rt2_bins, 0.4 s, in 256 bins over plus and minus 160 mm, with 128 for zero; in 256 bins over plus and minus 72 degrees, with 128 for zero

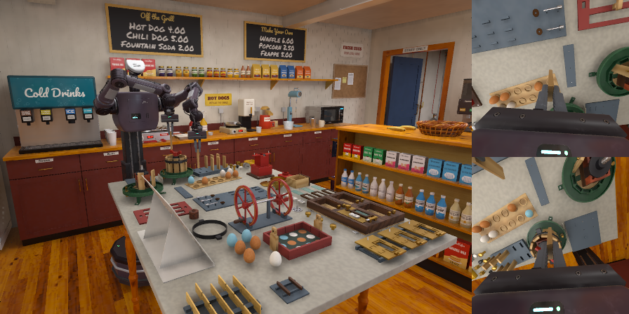R 359 113 358, 0 0 -100, -38 -93 0, 10. L 598 177 269, 0 0 -100, -38 -92 0, 10. Base. Camera 2139 -697 621, -78 59 -22, 61 80 -1

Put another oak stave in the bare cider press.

0 128 126 128 128 128 128 255 128 126 128 128 128 128 255 135 79 115
